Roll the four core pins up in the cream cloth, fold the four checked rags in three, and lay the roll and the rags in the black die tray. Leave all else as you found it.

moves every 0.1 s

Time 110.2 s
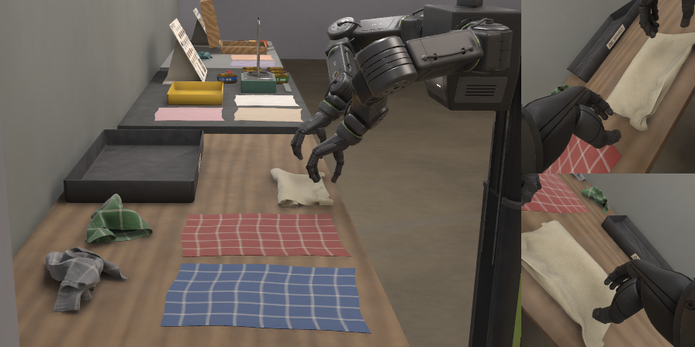C516 R533621731500600500402500479043t512512605i518567606m503567606r489568602l476570592e563548806 L539621676500600500595500470026t512480604i517441605m503441605r489441602l477439591e560543601

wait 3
R496500493500501500500t500498500i500501500m500502500r500501500l501501500 L498498493
R491500485500503500500i500502500r500502500l501502500 L495497485m500499500r500499500
R485500478500504500500t500497500i500503500m500503500r500503500l500502500 L491495476500499500500
R482500473500505500500 L489494471500498500500i500499500
R480500471500506501500t500497500i500503500m500503500r500503500l500503500 L488493467500497500500e525496475
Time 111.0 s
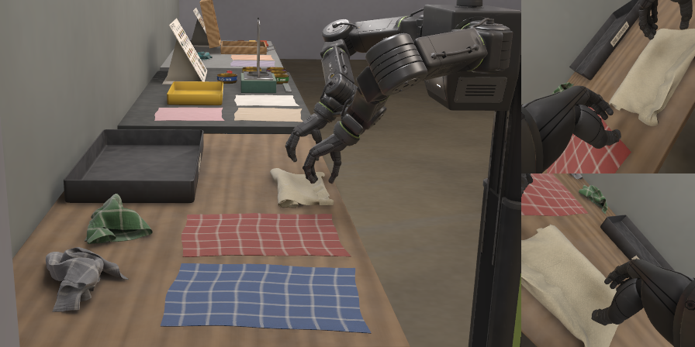C516 R529621725501600500401501483048t512509605i518570606m503570606r489570602l477572592e558549800 L536619670500600500596500471027t512480604i517441605m503441605r489440602l477439591e564541595

R480501472500507501500 L487493465500497500500t500501500m500499500l500499500e530501472
R480502474500507501500t500496500i500503500m500503500r500503500 L486493463500497500500e531499473
R481504476500506501500i500503500l500502499 L486492463500497500500i500499500r500499500e529497477
R483509479500505501500m500502500r500502500 L486492465e526492480
R485515482500504502500m500502500r500502500 L487493468499498500500t501501501
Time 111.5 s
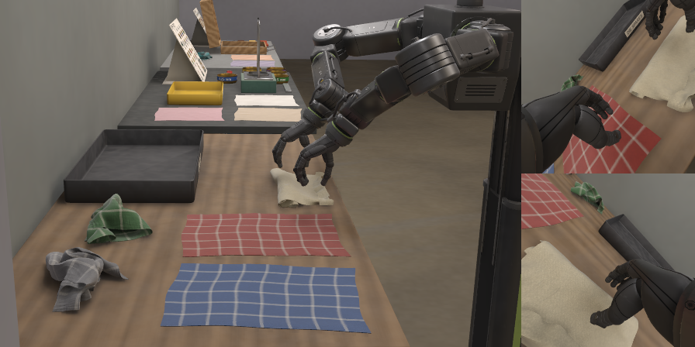C516 R520623714500600500400500492056t512505605i518574606m503573605r489574602l477574592e550552788 L530617655500600501597500475029t512481604i517440605m503440605r489439602l477438591e576540584

R488519486500504502500 L488493471499498500500
R490520490e495512482 L491494476499498500500e517501489
R494514494e497507488 L495496485500498500500e512504492
L498498493
hold
